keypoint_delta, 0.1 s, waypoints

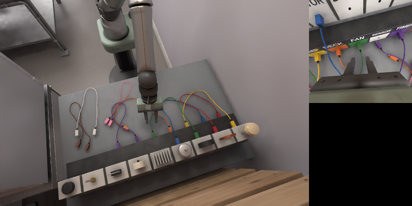R -14 727 198, 6 85 -53, -99 0 -11, 32. Camera 804, 0 93 37, 100 0 0

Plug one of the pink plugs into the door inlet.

R454497506485500494484500506
